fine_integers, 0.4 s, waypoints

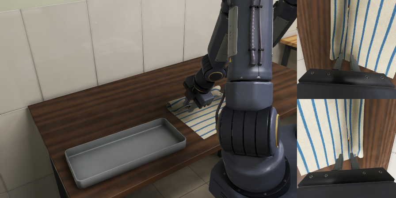R 448 -114 49, 46 3 -89, 88 5 46, 22. L 440 79 49, 47 2 -88, -88 -6 -47, 22. Base. Camera -273 611 603, 77 -39 -51, -47 -88 -3
44775,-11377,4858,19009,20108,4945,2203,43966,7913,4881,-20016,18786,-4796,2200,0,0,0

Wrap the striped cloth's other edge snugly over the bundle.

37270,-11744,6074,20818,22016,1713,2203,36280,7680,6045,-22058,20734,-1578,2200,-2,3,1
